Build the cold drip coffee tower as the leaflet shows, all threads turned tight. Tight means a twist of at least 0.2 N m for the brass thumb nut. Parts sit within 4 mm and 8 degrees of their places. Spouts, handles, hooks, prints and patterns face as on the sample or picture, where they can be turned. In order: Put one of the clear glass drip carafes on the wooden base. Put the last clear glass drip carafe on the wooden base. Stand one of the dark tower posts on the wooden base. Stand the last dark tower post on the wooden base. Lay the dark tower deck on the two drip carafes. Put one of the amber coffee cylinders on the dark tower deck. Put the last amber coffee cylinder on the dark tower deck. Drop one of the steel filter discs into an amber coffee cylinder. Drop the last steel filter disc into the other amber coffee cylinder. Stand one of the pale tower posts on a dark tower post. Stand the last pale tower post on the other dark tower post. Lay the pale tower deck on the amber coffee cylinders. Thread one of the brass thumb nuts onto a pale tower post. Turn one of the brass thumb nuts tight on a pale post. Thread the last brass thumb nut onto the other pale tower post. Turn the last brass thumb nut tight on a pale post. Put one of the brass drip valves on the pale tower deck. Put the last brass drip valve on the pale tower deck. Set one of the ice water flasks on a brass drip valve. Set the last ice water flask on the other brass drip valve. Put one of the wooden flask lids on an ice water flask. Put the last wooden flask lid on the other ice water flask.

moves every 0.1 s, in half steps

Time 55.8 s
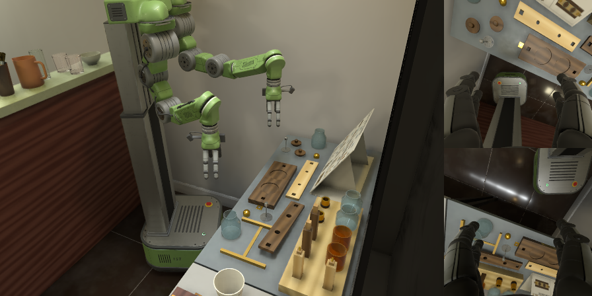C530 R485675517500600500509500600126t518426647i518574647m482574647r482426647e440639573 L553661588500600500491500400126t518574647i518426647m482426647r482574647e493613636

R498498502 L498498502
R490500490
R479502471
R463506453
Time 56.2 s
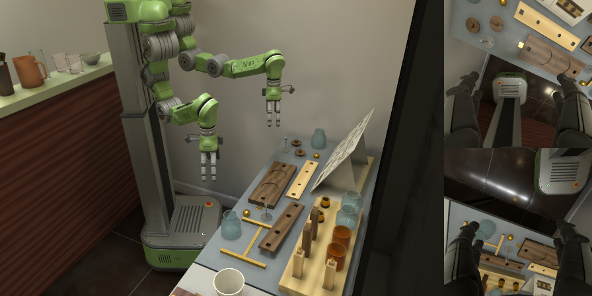C530 R482676513500600500509500600126t518426647i518574647m482574647r482426647e441639572 L553661588500600500491500400126t518574647i518426647m482426647r482574647e493613635

R448508439
R434508432
R426510434
R419510444
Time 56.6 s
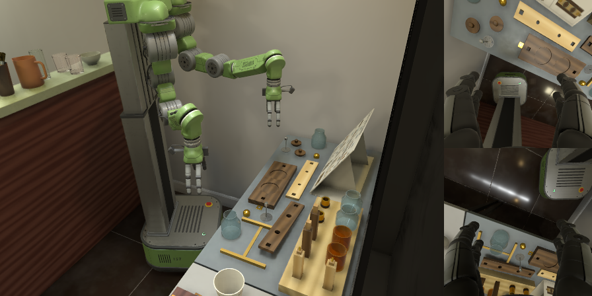C530 R468678498500600501509499600126t518426647i518574647m482574647r482426647e443640567 L553661588500600500491500400126t518574647i518426647m482426647r482574647e493613635

R413510452
R409510462
R405510470
R412508480
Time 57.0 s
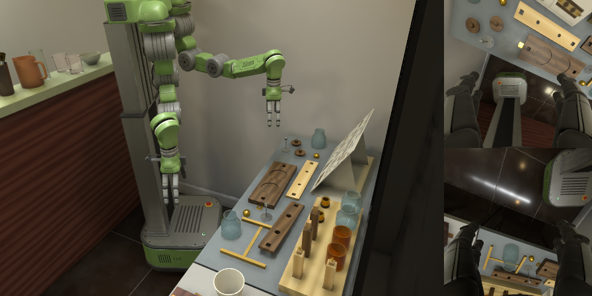C530 R448681490501600501509499600126t518426647i518574647m482574647r482426647e442640563 L553661588500600500491500400126t518574647i518426647m482426647r482574647e493613636

R428506488
R448504495
R466502499
R482500502
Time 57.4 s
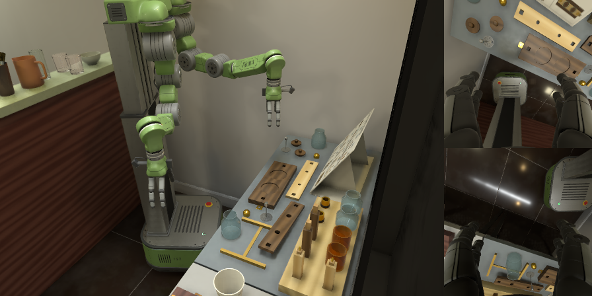C530 R438682488500600500509500600126t518426647i518574647m482574647r482426647e440640562 L553661588500600500491500400126t518574647i518426647m482426647r482574647e494613636

R492500502
hold
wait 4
R498496504
hold
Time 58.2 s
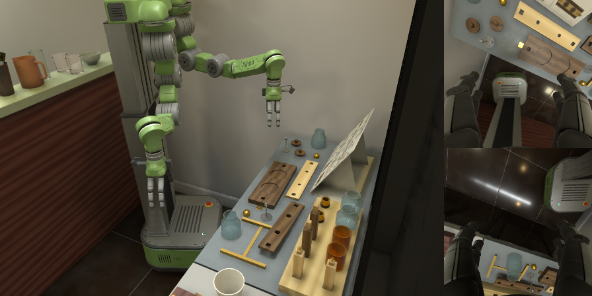C530 R438682488500600500509500600126t518426647i518574647m482574647r482426647e440640563 L553661588500600500491500400126t518574647i518426647m482426647r482574647e494613635

hold
hold
B501497499
B503490498
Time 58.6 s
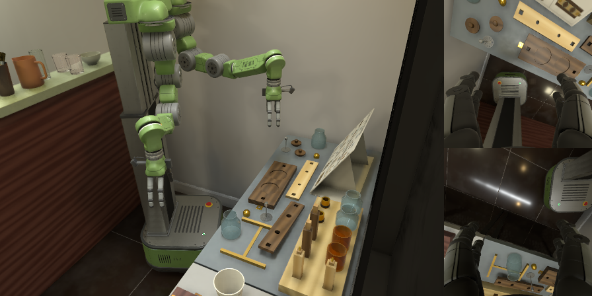C530 R438681488500600500509500600126t518426647i518574647m482574647r482426647e440640562 L553661588500600500491500400126t518574647i518426647m482426647r482574647e494613635

R498500500 B505481496
B507471493
B509462491
B512455490
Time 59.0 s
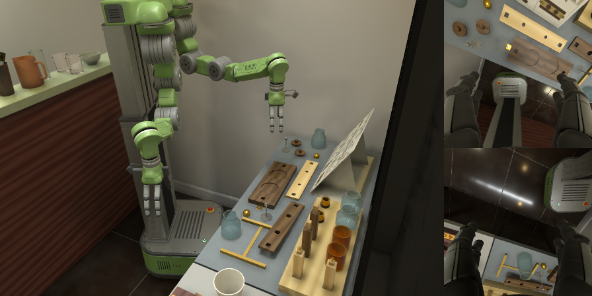C530 R437681474500600500511500599126t518426647i518574647m482574647r482426647e441640550 L554661571500600500489500401126t518574647i518426647m482426647r482574647e496613622

B513450488
B513447487
B513445487
B514446488
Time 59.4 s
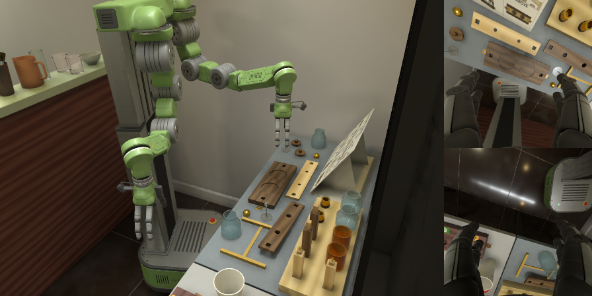C530 R435682449500600500515500599126t518426647i518574647m482574647r482426647e442640526 L556661541500600500485500401126t518574647i518426647m482426647r482574647e499613596

B513448488
B512452489
B511457490
B509464491
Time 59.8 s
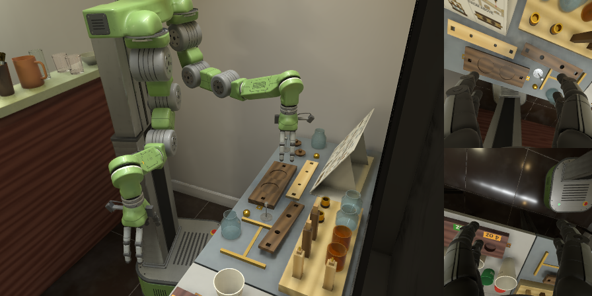C530 R433682430500600500518500598126t518426647i518574647m482574647r482426647e442640504 L556661519500600500482500402126t518574647i518426647m482426647r482574647e501613572

B507472493
B505481496
B503491498
hold
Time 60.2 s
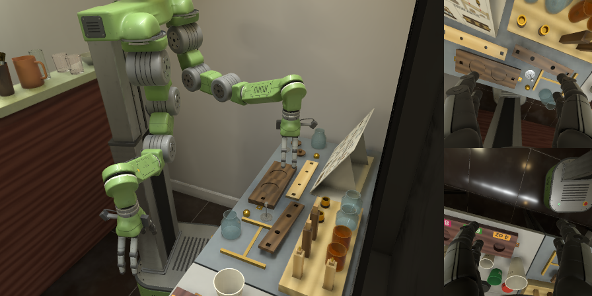C530 R431682421500600500519500598126t518426647i518574647m482574647r482426647e441640495 L556661508500600500481500402126t518574647i518426647m482426647r482574647e502613562

hold
hold
hold
hold
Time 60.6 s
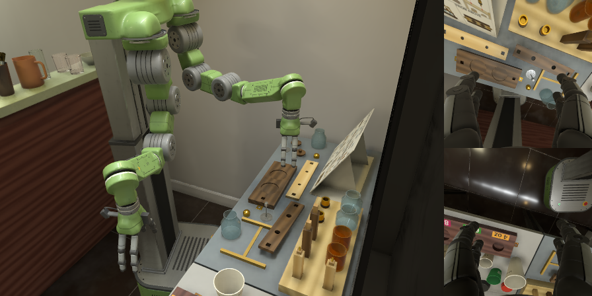C530 R431681422500600500519500598126t518426647i518574647m482574647r482426647e441640495 L556661509500600500481500402126t518574647i518426647m482426647r482574647e502613562

hold
hold
hold
hold
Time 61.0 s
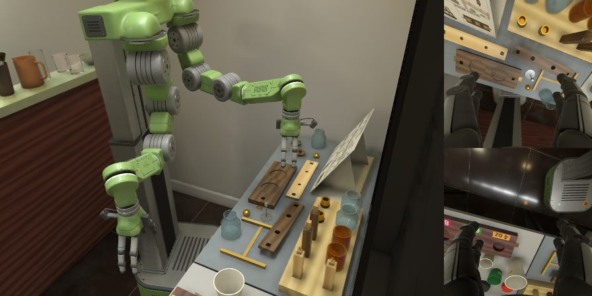C530 R431682421500600500519500598126t518426647i518574647m482574647r482426647e441640495 L556661508500600500481500402126t518574647i518426647m482426647r482574647e502613562

L480510493500498500500t500499500i500501500m500501500r500499500
L459524479500496500500t500493500i500507500m500507500r500493500
L437536466500494500500t500488500i500512500m500512500r500488500
L423544460500492500500t500489500i500511500m500511500r500489500
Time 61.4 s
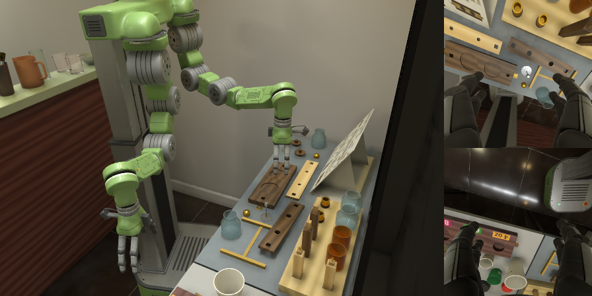C530 R431682422500600500519500598126t518426647i518574647m482574647r482426647e441640495 L546667503500600500484500401113t518564647i518436647m482436647r482564647e498617561

L417548458500490500500t500491500i500511500m500511500r500489500
L417550460498490500500t500494500i500511500m500511500r500489500
L417550460498492500500t500495500i500511500m500511500r500489500
L417548458498492500500t500495500i500511500m500511500r500489500
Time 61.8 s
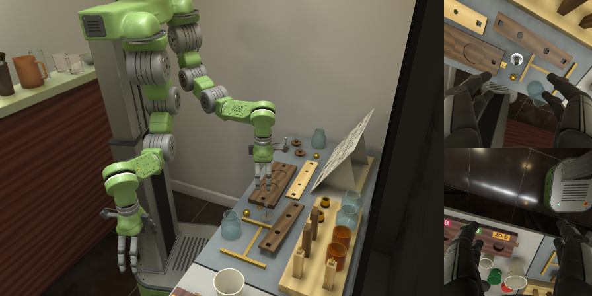C530 R431682422500600500519500598126t518426647i518574647m482574647r482426647e441640495 L528678493500600500491500400092t518556647i518448647m482448647r482552647e489625559

L417548456500492500500t500493500i500511500m500511500r500489500
L417550456500492500500t500492500i500511500m500511500r500489500
L417550456498490500500t500492500i500504500m500504500r500495500
L419548460498490500500t500492500i500505500m500505500r500495500
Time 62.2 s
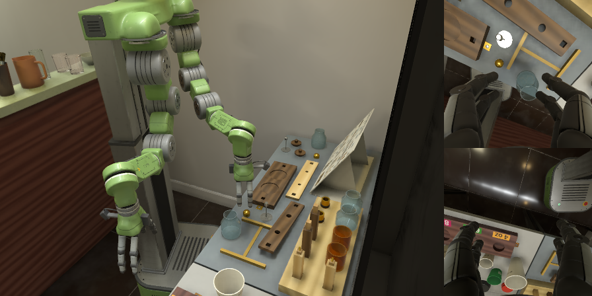C530 R431682421500600500519500598126t518426647i518574647m482574647r482426647e441640495 L513688484500600501497501400073t518548647i518458647m482458647r482541647e482629555

L429540464498492500500t500491500i500504500m500504500r500496500
L443532473498494500500t500500499i500505499m500505499r500495499
L460522481t500487498i500524495m500524495r500476495
L476512489t500496500i500501500m500501500r500499500
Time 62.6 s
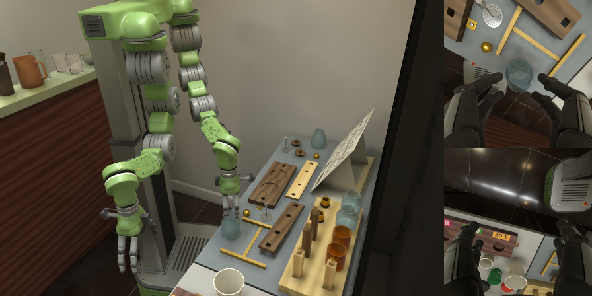C530 R431682422500600500519500598126t518426647i518574647m482574647r482426647e441640495 L500696477501600501502501400048t518537646i518472645m482472645r482527645e477631551

L488504496t500488499i500510499m500510499r500490499
Lt500503501i500489502m500489502r500512502
Li500492501m500492501
Lr500509501
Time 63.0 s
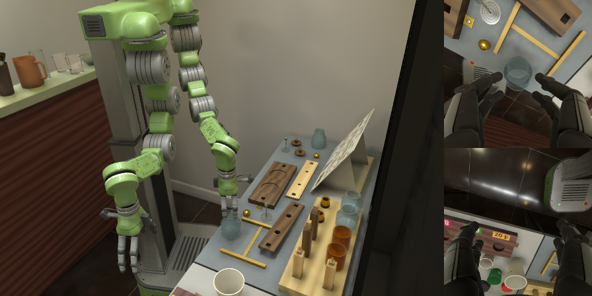C530 R431682422500600500519500598126t518426647i518574647m482574647r482426647e441640495 L499697477500600500502500400056t518537647i518465647m482465647r482536647e477631551

Lt500502500
hold
L500498504500498500500
hold
hold
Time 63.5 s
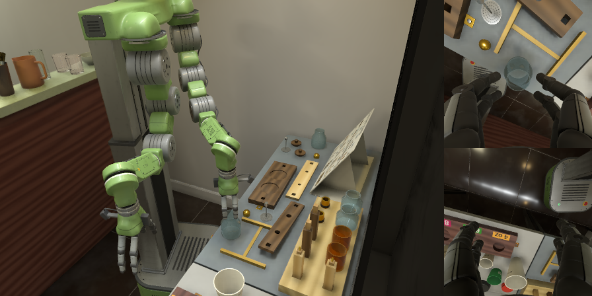C530 R431682422500600500519500598126t518426647i518574647m482574647r482426647e441640495 L499696477500600500502500400059t518538647i518463647m482463647r482537647e477631551

L498498502
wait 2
L498518500
L498536500
L498538500
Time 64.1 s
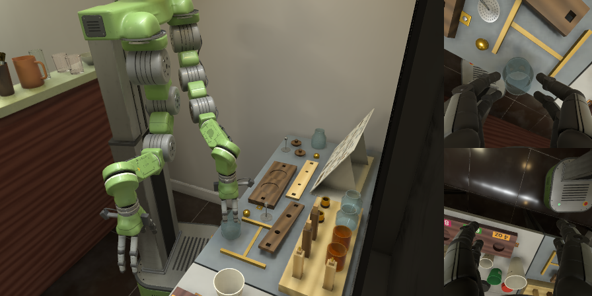C530 R431682422500600500519500598126t518426647i518574647m482574647r482426647e441640495 L499701477500600500502500400059t518538647i518463647m482463647r482537647e477631551

L500530500
L500516502
hold
hold
Lt500497500i500503500m500503500r500497500
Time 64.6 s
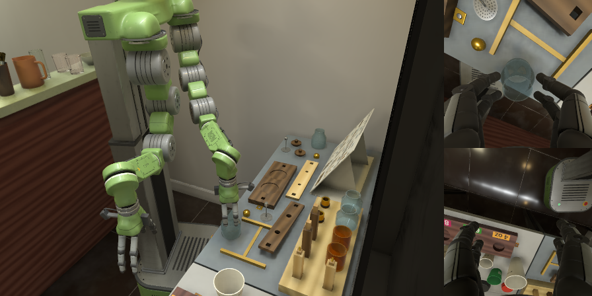C530 R431682422500600500519500598126t518426647i518574647m482574647r482426647e441640495 L499705477500600500502500400059t518538647i518463647m482463647r482537647e477632550

Lt500495500i500505500m500505500r500495500
Lt500495500i500505500m500505500r500495500
Lt500495500i500505500m500505500r500495500
Lt500495500i500505500m500505500r500495500
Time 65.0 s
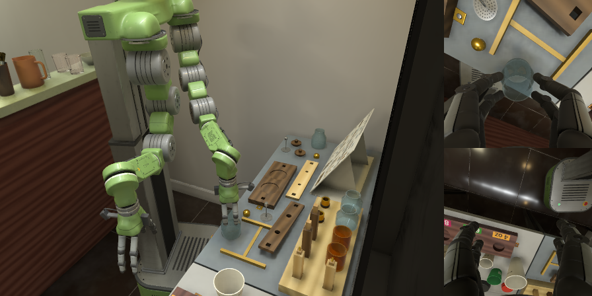C530 R431682422500600500519500598126t518426647i518574647m482574647r482426647e441640495 L499705477500600500502500400048t518532647i518468647m482468647r482532647e477632550

Lt500495500i500505500m500505500r500495500
Lt500495500i500505500m500505500r500495500
Lt500495500i500505500m500505500r500495500
L498500502t500495500i500505500m500505500r500495500
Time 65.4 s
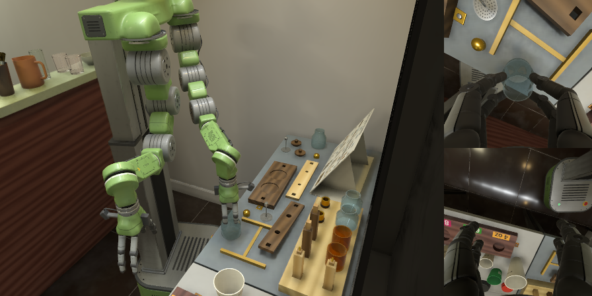C530 R431682422500600500519500598126t518426647i518574647m482574647r482426647e441640495 L499705477500600500502500400036t518526647i518474647m482474647r482526647e477632550

Lt500495500i500505500m500505500r500495500
Lt500499500i500501500m500501500r500499500
Lt500493498i500511497m500511497r500490497
Lt500486495i500520493m500520493r500481493
Lt500482493i500526490m500526490r500474490
hold
Lr500476491
hold
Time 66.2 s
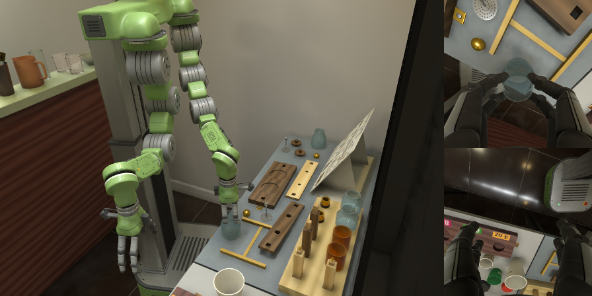C530 R431682422500600500519500598126t518426647i518574647m482574647r482426647e441640495 L499705477500600500502500400030t519522646i518477646m482477646r482523646e477632550

hold
L500476502
L502456506
L510458518
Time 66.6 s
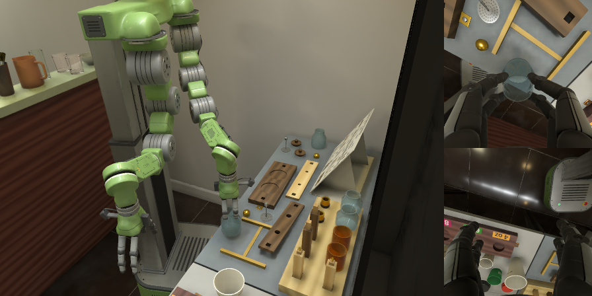C530 R431682421500600500519500598126t518426647i518574647m482574647r482426647e441640495 L499699477500600500502500400030t519522646i518477646m482477646r482523646e477631551

L521474537
L539482559
L554488579
L560490590
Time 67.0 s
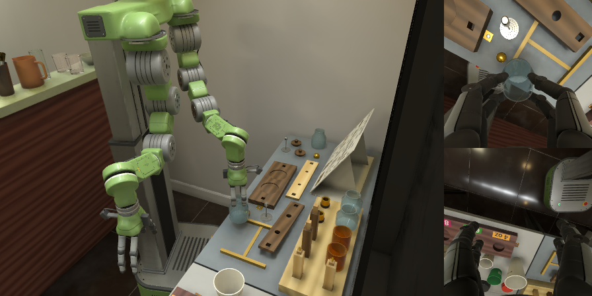C530 R431682422500600500519500598126t518426647i518574647m482574647r482426647e441640495 L509696491500600499502499400030t519522646i518477646m482477646r482523646e478635561

L560490590
L560492590
L560492590
L562492590
